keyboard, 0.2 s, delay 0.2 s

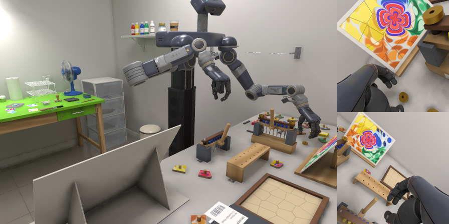R 224 222 935, 0 100 0, 70 0 -72, 20, tips 15 30 124, 24 64 125, 6 65 126, -10 41 66, -21 39 60. L 712 449 1052, 0 100 0, -36 0 93, 44, tips 15 -17 124, 24 -76 125, 7 -76 125, -10 -40 66, -21 -39 59. Base. Camera 509, 0 29 96, 100 1 0

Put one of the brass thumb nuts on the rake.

L> f6 s1 x8 thumb 0 -4 0 index 0 5 0 middle 0 5 0
